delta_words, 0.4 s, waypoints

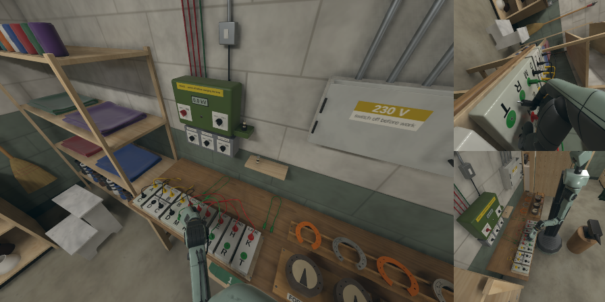R -150 774 410, 32 79 51, -85 1 53, 16, tips 21 32 128, 23 82 130, 8 53 86, -13 48 79. Base. Head -62 38. Camera 839, 0 62 79, 100 0 0

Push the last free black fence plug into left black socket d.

R left 2 down 10 away 4 tipnear 2 ccw 3 tipleft 2 open 10t501496501i498512499m500500508r500500501 B499500500
